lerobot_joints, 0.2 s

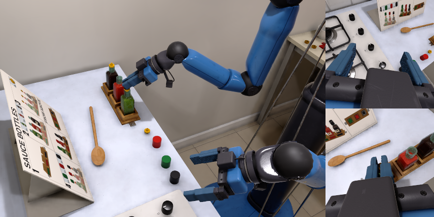R joints 36 -4 124 -1 -70 1, 465 -498 163, 62 -46 -64, -60 -80 0, 8. L joints -12 22 110 32 -85 -29, 613 -18 273, 51 -65 -57, -79 -62 0, 94. Torso joints 793. Base. Camera 971 212 876, -51 -51 -69, -76 64 8
{"right_j1.pos": 35.8, "right_j2.pos": -3.9, "right_j3.pos": 124.2, "right_j4.pos": -0.8, "right_j5.pos": -70.1, "right_j6.pos": 0.8, "right_grip.pos": 9, "left_j1.pos": -11.9, "left_j2.pos": 21.5, "left_j3.pos": 110.1, "left_j4.pos": 32.0, "left_j5.pos": -84.7, "left_j6.pos": -28.8, "left_grip.pos": 100, "t1.pos": 793.2, "forward.pos": 0.0, "left.pos": 0.0, "turn_left.pos": 0.0}

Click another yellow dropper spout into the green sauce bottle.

{"right_j1.pos": 35.9, "right_j2.pos": -4.2, "right_j3.pos": 123.7, "right_j4.pos": -0.8, "right_j5.pos": -69.2, "right_j6.pos": 0.8, "right_grip.pos": 0, "left_j1.pos": -11.9, "left_j2.pos": 21.5, "left_j3.pos": 110.0, "left_j4.pos": 32.0, "left_j5.pos": -84.7, "left_j6.pos": -28.8, "left_grip.pos": 100, "t1.pos": 793.2, "forward.pos": 0.0, "left.pos": 0.0, "turn_left.pos": 0.0}
